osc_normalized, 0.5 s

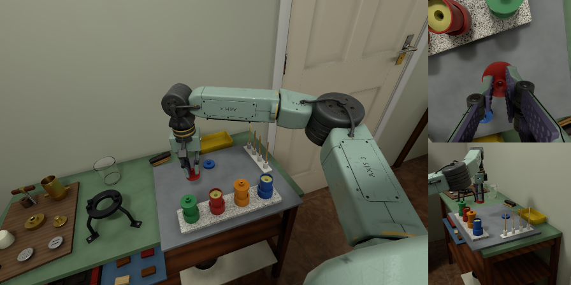R 667 315 133, 1 0 -100, 0 100 0, 15. Base. Camera 184 201 596, 80 6 -60, 1 -100 -8

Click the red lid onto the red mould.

[-0.425, -0.405, 0.085, 0.000, 0.000, 0.000, 0.85, 0.000, 0.000, 0.000]
